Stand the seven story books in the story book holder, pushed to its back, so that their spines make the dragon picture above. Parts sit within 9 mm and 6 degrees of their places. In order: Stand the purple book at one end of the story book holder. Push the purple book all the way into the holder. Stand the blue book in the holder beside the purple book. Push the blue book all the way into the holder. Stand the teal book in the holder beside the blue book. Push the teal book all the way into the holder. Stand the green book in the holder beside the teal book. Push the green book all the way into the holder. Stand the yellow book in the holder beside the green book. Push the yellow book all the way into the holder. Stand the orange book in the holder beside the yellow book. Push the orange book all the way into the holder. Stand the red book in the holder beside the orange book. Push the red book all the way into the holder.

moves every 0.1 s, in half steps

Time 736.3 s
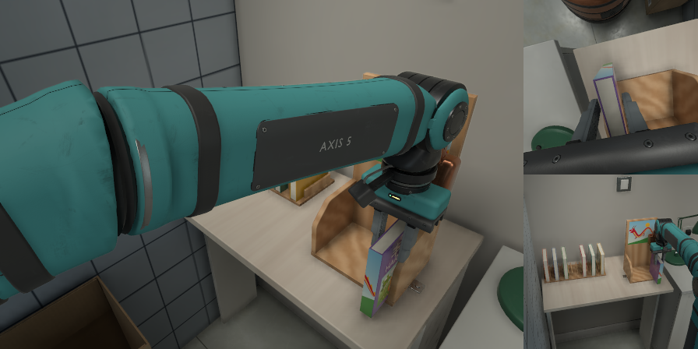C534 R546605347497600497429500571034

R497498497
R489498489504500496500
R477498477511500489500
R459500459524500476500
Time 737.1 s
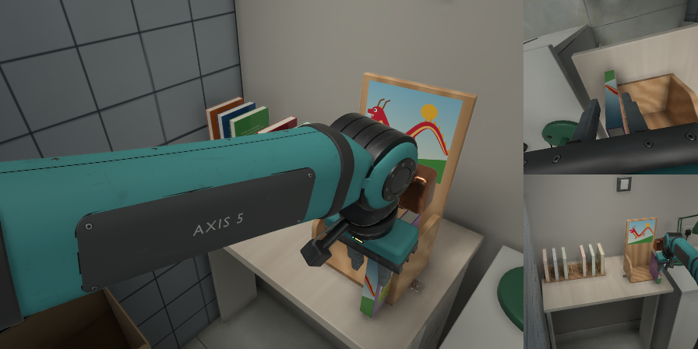C534 R536608337522595522429500571034

R482550482562500438500
R490548493558500442466
R499538496545502455500
R501528496531502469500
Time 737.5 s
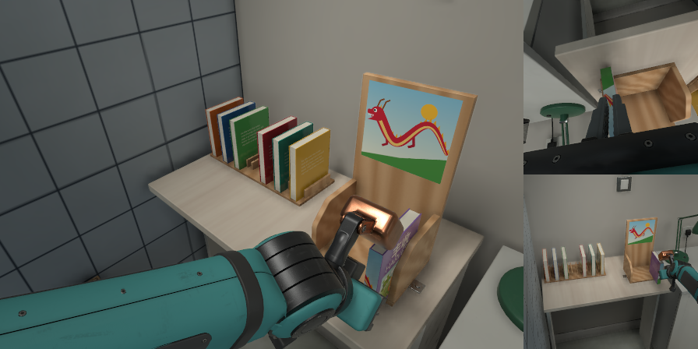C534 R533616336550569551429500570000

R508514500517502483500
R513508507
R527500524
R541500541
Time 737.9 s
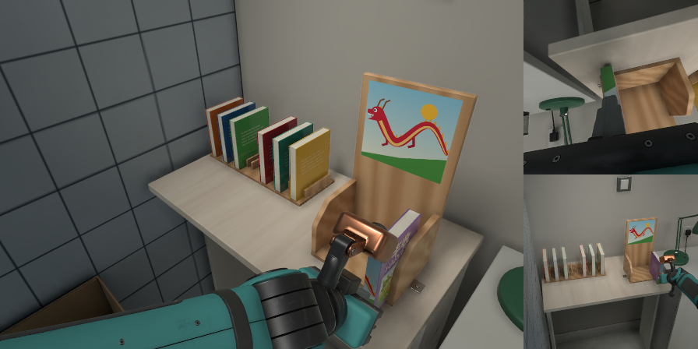C534 R535618337556562556430500571000

R554498556
R560498562
R551498553
R537498539
